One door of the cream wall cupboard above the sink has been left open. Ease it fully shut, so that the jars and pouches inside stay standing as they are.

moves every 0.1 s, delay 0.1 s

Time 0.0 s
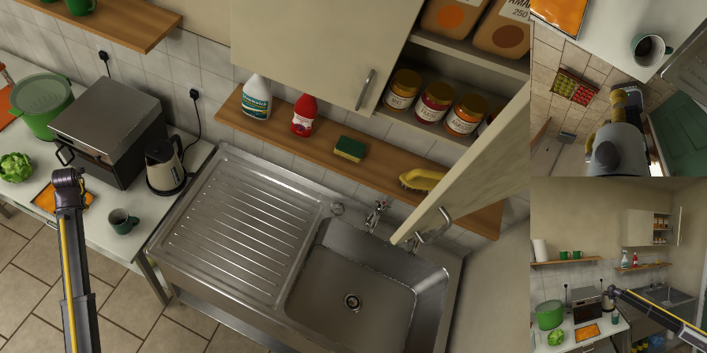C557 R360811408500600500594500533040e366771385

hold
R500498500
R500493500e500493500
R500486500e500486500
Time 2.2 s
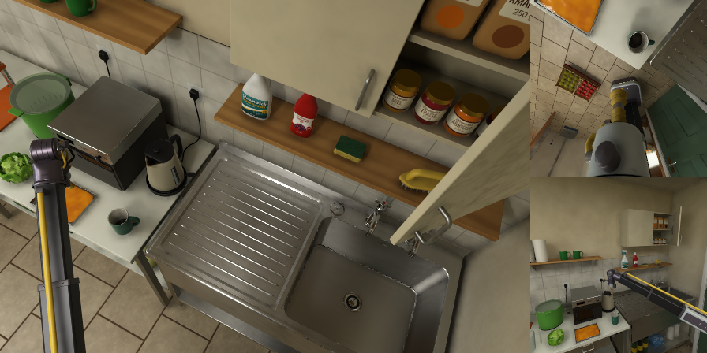C557 R360774408500600500594500533040e366734385

hold
hold
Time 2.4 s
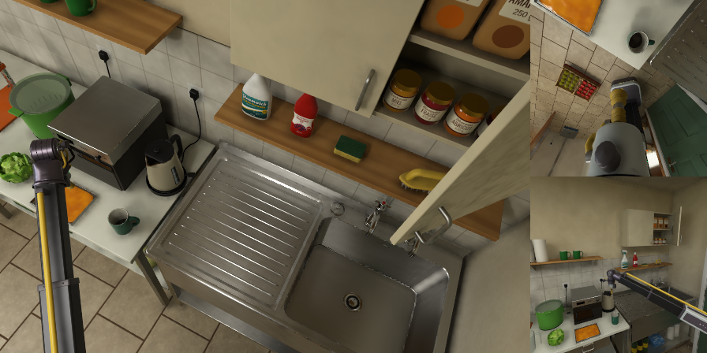C557 R360773408500600500594500533040e366734385

R507496497502500501500
R516491494503500502500
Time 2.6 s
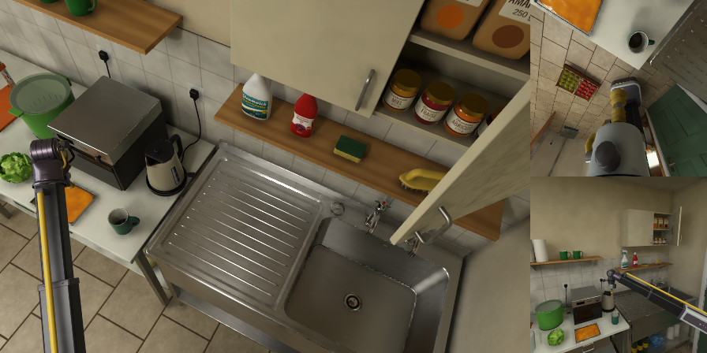C557 R361773408500600501594500533040e367734385

R527486490505500503500
R534483488506500504500
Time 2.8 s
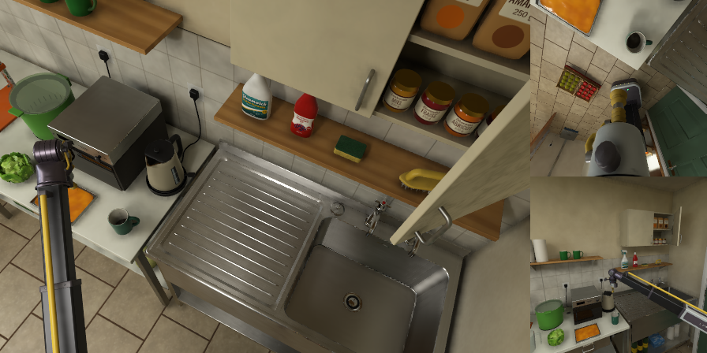C557 R364771407498600503594501533040e369733383

R542480484508500504500
R547478480508499505500
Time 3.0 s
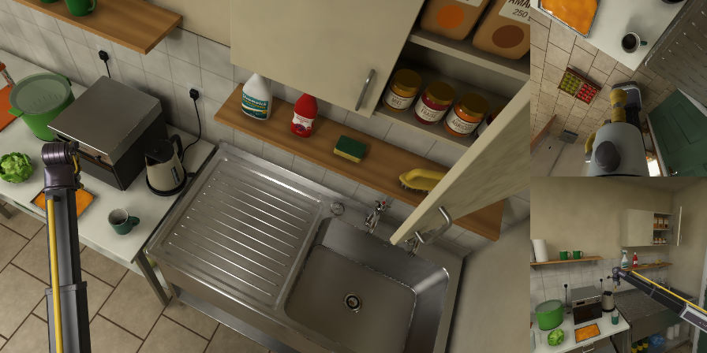C557 R372768404495600507594502533040e376730379

R549479478508499505500
R549480477508500504500
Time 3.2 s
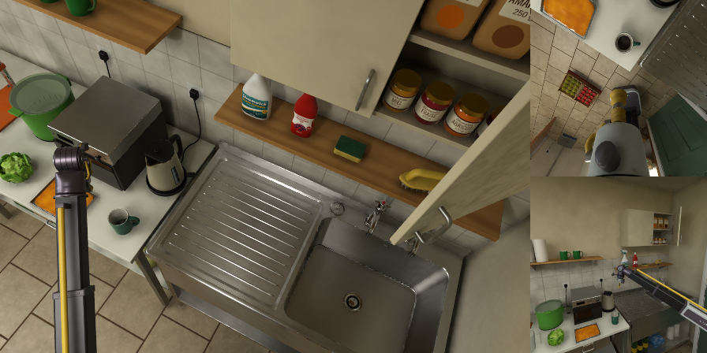C557 R384762399490598514594504534040e392725370

R548481475509500504500
R548481474508500504500
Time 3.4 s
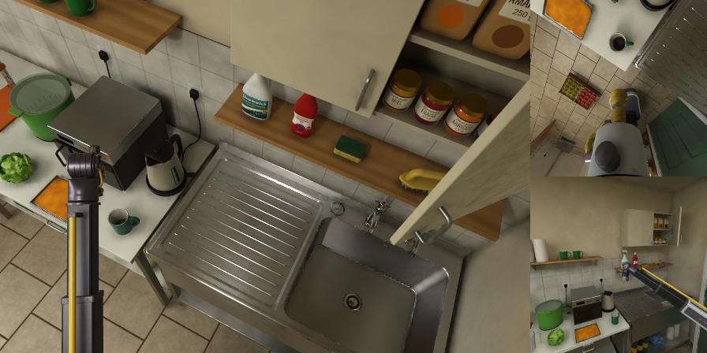C557 R392759396488598519594505534040e397724366

R548482473508500504500
R548483473507500503500
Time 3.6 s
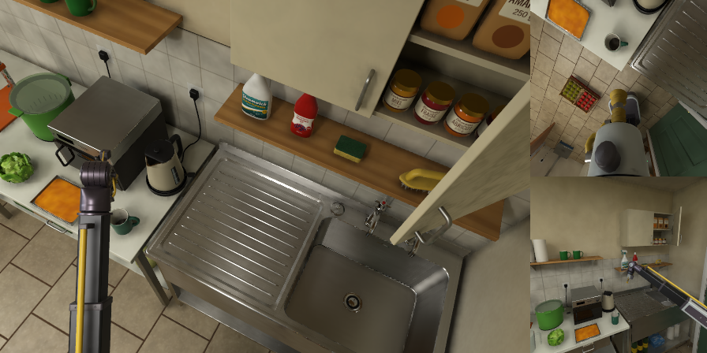C557 R402755391485596524594506534040e407722359

R547484471507500503500
R547484471507501503500
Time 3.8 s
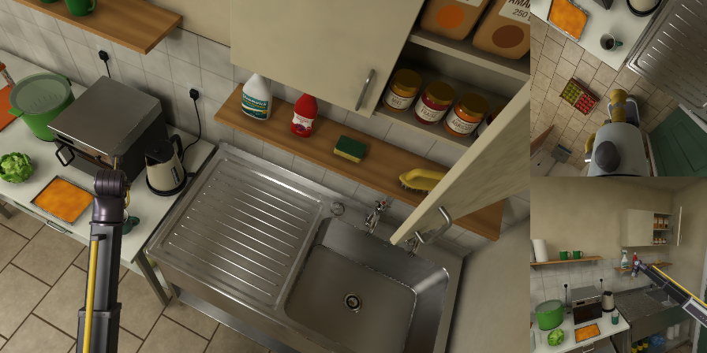C557 R412752385483594529594506535040e417720351

R547485471508501503500
R547485471507500503500
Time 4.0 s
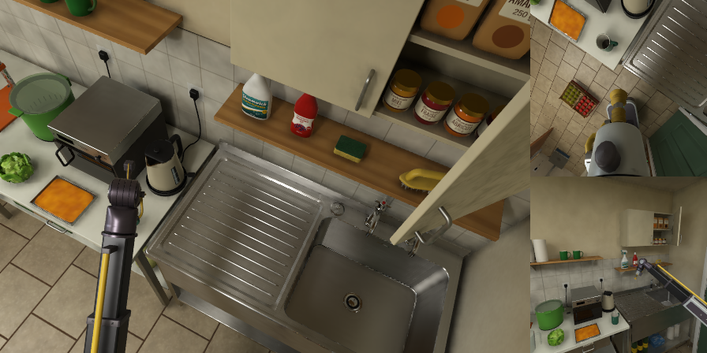C557 R424748378480591536594507534040e431717340

R547485470507500503500
R547485470507500503500
